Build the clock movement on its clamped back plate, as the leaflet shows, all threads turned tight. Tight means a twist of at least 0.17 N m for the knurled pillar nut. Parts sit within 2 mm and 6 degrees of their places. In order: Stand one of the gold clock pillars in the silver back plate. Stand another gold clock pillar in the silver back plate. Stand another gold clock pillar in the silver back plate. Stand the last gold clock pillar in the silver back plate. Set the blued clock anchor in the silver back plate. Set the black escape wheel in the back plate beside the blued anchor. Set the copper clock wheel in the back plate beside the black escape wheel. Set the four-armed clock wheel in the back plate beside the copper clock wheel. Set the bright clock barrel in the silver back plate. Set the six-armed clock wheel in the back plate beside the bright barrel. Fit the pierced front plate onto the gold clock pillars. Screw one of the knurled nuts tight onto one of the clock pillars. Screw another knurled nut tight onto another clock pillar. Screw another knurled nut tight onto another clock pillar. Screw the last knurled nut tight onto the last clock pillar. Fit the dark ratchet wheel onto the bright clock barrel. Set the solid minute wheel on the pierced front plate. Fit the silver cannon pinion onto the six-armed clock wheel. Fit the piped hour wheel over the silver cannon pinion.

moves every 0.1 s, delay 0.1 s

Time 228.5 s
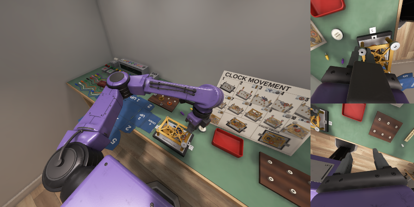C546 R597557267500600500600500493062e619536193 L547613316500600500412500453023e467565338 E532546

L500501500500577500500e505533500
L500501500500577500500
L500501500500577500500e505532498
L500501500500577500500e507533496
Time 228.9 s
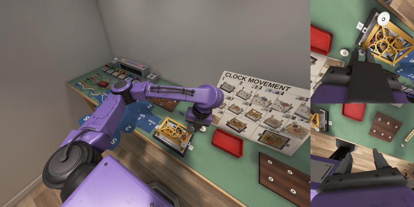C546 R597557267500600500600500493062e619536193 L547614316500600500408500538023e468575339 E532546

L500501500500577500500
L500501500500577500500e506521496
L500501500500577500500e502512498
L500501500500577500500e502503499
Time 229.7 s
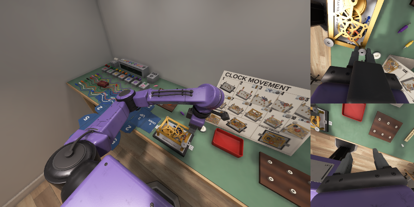C546 R597557267500600500600500493062e619536193 L547613316500600500555500584023e470586337 E532546

L500501500500521500508
L500500500500488500500
L500500500500457500500e495486504
L500500500500438500500
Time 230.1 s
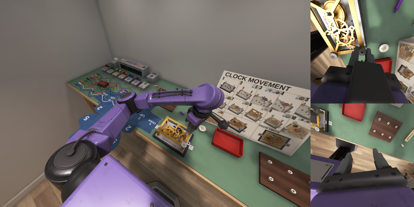C546 R597557267500600500600500493062e620536193 L547613316500600500581500559023e471588336 E532546

L500500500500428500500e493476505
L500500500500425500500
L500499500500424500500
L500499500500424500500e495469502
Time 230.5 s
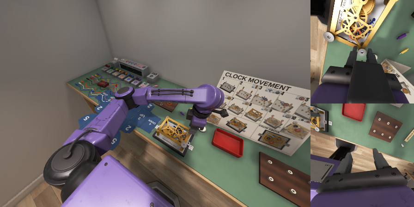C546 R597557267500600500600500493062e619536193 L547614316500600500518500598031e469580338 E532546

L500499500500424500500
L500500500500424500500e495473500
L500499500500424500500
L500500500500424500500e496472498
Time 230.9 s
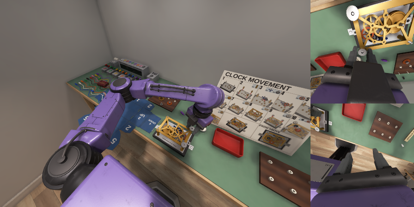C546 R597557267500600500600500493062e619536193 L547613316500600500436500577031e467569338 E532546

L500499500500424500500
L500499500500424500500e496472496
L500499501500424500500
L499500500500424500500e498472493
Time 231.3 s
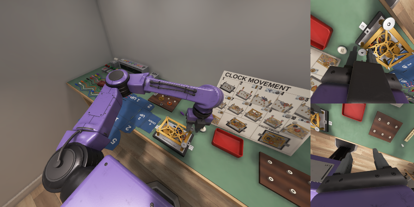C546 R597557267500600500600500493062e619536193 L547614316500600500400500500031e466560337 E532546

L499500500500424500500e499472492
L500500500500424500500e500473491
L500499500500424500500
L500499500500423500500e502471488
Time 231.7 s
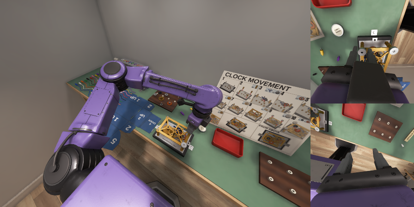C546 R597557267500600500600500493062e619536193 L547614316500600500436500423031e466550335 E532546

L500499500500423500500
L500500500500424500500e503472485
L500500500500424500500
L500499500500424500500e504472481
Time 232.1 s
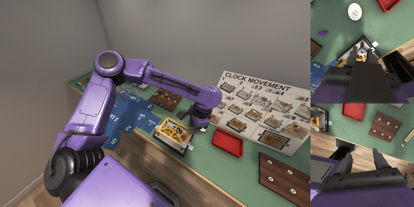C546 R597557267500600500600500493062e620536193 L547614316500600500519500402031e466540330 E532546

L500499500500424500500
L500499500500425500500e506473478
L500499500500434500500
L500499500500445500500
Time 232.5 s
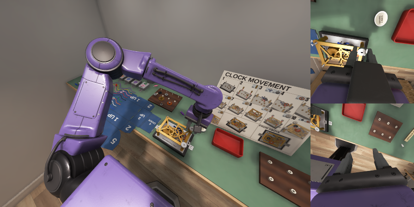C546 R597557267500600500600500493062e619536193 L547613316500600500587500451031e468530323 E532546

L500500501500465500500
hold
L499500500500494500500
hold
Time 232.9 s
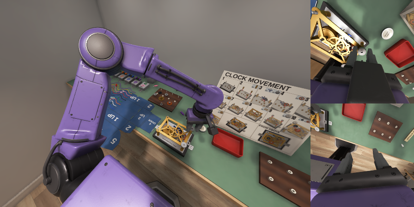C546 R597557267500600500600500493062e619536193 L547613316500600500600500499031e470525318 E532546

hold
L500500500
L500500500500508500469e498505507
L500500500500522500500
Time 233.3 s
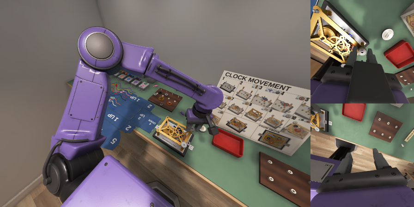C546 R597557267500600500600500493062e619536193 L547613316500600500600500500031e470524318 E532546

L499500500500541500500
L499500500500557500500e492523521
L499500500500568500500
L499500500499574500500e492532524
